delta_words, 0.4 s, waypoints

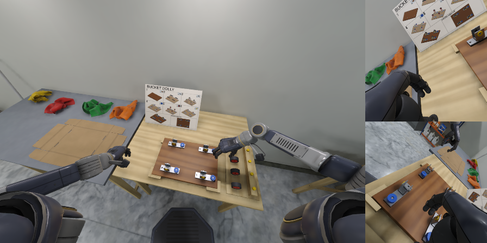R 226 631 300, 0 100 1, -100 0 0, 61, tips 15 9 124, 24 85 125, 6 85 125, -10 40 66, -21 39 60. L -300 620 270, 1 100 0, 0 0 -100, 42, tips 15 -18 124, 24 -75 125, 6 -76 125, -10 -40 66, -21 -40 59. Base. Head 0 49. Camera 757, 0 75 66, 100 0 0

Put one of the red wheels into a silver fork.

R right 2 tipaway 0 open 1t500500500i500500500m500500500r500500500l501500499 L right 2 tipaway 0 open 1t500500500i500500500m500500500r500500499l500500500 B497499402 E499500
